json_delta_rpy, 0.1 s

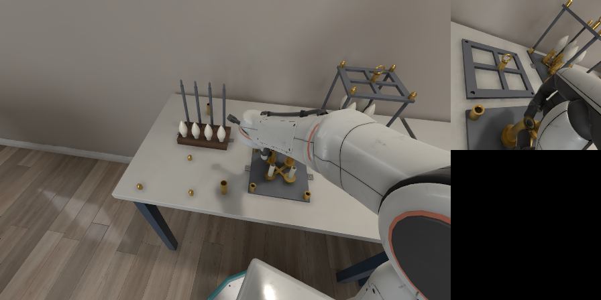R 533 249 893, 10 -3 -99, 92 -39 10, 9, tips 24 45 154, 25 86 156, 9 64 89, -14 60 79, -31 60 72. Base. Head 27 49. Camera 10 192 1487, 58 29 -76, 45 -89 0

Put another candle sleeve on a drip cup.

{"arm": {"grip": 0.00, "thumb": {"thumb_x": -0.1, "thumb_y": -2.1, "thumb_z": 1.4}, "index": {"index_x": -0.2, "index_y": 1.7, "index_z": 0.5}}}
